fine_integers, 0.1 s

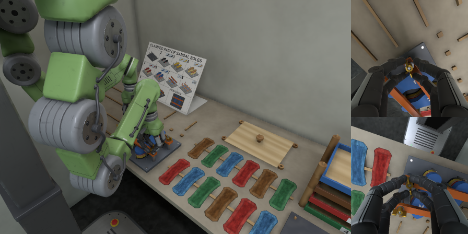R 283 -106 85, 0 0 -100, -33 94 0, 3, tips 18 -12 146, 18 7 145, -18 12 146, -18 -8 145. L 371 104 85, 0 0 -100, 83 -56 0, 15, tips 19 15 147, 18 -16 147, -18 -15 147, -18 14 147. Base. Camera -137 -621 709, 59 55 -59, 67 -74 -1
28308,-10598,8484,-5225,30945,40,304,1832,-1170,14582,1842,733,14453,-1842,1165,14559,-1842,-797,14493,37108,10379,8507,-27672,-14784,-5,1452,1884,1470,14669,1842,-1582,14685,-1842,-1462,14697,-1842,1441,14702,0,0,0

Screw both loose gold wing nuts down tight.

28336,-10606,8466,2958,31239,15,615,1831,-1214,14527,1842,1033,14553,-1842,1068,14566,-1842,-1061,14571,37204,10378,8512,-30548,-7144,-19,1054,1885,1476,14668,1842,-1168,14522,-1842,-1415,14649,-1842,1278,14700,22,-5,-4
